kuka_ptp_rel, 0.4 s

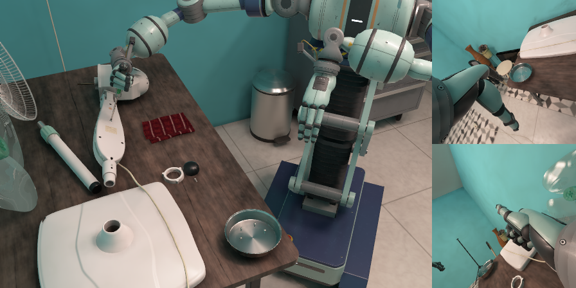R joints 11 81 -28 62 14 65 138, 504 -562 240, 32 94 -14, 92 -26 30, 0, tips 68 94 80, 22 39 60, 5 38 58, -12 34 51. L joints 92 14 -81 107 56 -99 87, 517 -41 253, 0 0 -100, -100 0 0, 96, tips 15 12 123, 21 -106 124, 4 -106 125, -13 -107 122. Torso joints 347. Camera 1496 97 982, -71 -29 -64, -38 93 0

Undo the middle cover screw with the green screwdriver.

R: PTP_REL {A1 3.12, A2 -1.11, A3 -1.13, A4 -2.24, A5 -3.73, A6 2.73, A7 2.57}
